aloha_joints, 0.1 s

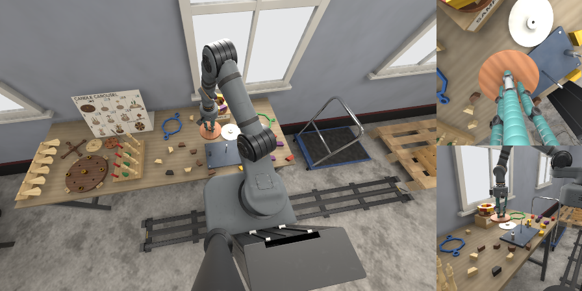R joints 2 -24 49 113 -5 20 17, 538 126 162, 1 1 -100, -1 -100 -1, 31. Torso joints 911. Base. Camera 3 159 945, 46 -7 -89, -16 -99 0
[0.034, -0.420, 0.858, 1.978, -0.079, 0.342, 0.300, 0.24, 0.911, 0.000, 0.000, 0.000]

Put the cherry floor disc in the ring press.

[0.086, -0.458, 0.733, 2.196, -0.050, 0.248, 0.305, 0.20, 0.911, 0.000, 0.000, 0.000]
